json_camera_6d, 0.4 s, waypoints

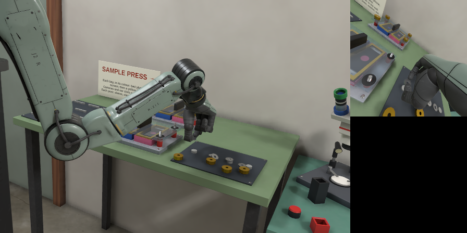R 60 74 1051, -8 94 32, 49 -25 84, 7, tips 23 37 129, 24 72 131, 8 53 78, -14 51 69. Camera 431, 8 -95 -31
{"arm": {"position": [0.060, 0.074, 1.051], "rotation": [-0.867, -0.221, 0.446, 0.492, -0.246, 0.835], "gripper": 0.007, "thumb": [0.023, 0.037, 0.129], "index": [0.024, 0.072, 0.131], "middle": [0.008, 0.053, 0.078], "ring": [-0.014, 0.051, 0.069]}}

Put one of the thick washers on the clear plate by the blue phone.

{"arm": {"position": [-0.012, 0.009, 1.096], "rotation": [-0.860, -0.226, 0.457, 0.504, -0.242, 0.829], "gripper": 0.000, "thumb": [0.022, 0.040, 0.127], "index": [0.025, 0.069, 0.129], "middle": [0.008, 0.053, 0.078], "ring": [-0.014, 0.051, 0.069]}}
